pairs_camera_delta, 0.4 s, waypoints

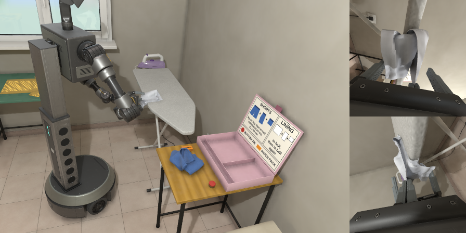R -267 -131 1955, 36 -31 88, -16 91 38, 1. L -252 -131 2002, 99 7 12, 13 -84 -52, 105. Base. Camera 1049, 9 -84 -53

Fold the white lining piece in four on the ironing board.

R: position x=+0 y=+0 z=+0 rotation rx=+0.1 ry=+0.0 rz=+0.0 grip=-1 | L: position x=-11 y=-8 z=-8 rotation rx=+0.0 ry=-0.1 rz=+0.1 grip=-15 | base forward=+0 left=+0 turn_left=+0.0
